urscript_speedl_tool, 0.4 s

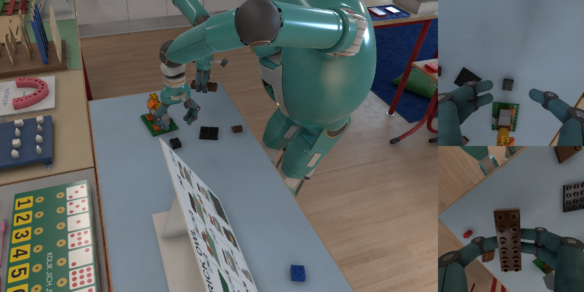R -34 724 1164, -1 100 0, -19 0 -98, 26, tips 0 -24 129, 12 19 130, -12 19 130. L -108 687 894, 0 100 0, -85 0 -53, 55, tips 0 37 135, 12 -35 136, -12 -36 136. Base. Camera 804, 2 65 76, 100 -3 0

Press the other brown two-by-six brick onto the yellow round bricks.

speedl(in_tool([-0.163, 0.187, -0.067, 0.03, 0.01, 1.07]), a=5) # right
rq_move(233) # right
set_thumb([0.000, 0.000, 0.000]) # right
set_index([0.000, 0.000, 0.000]) # right
set_middle([0.000, 0.000, 0.000]) # right
speedl(in_tool([0.027, 0.004, 0.032, 0.02, -0.02, 0.00]), a=5) # left
rq_move(143) # left
set_thumb([0.000, 0.000, 0.000]) # left
set_index([0.000, 0.000, 0.000]) # left
set_middle([0.000, 0.000, 0.000]) # left
set_base([0.000, 0.000, 0.000])
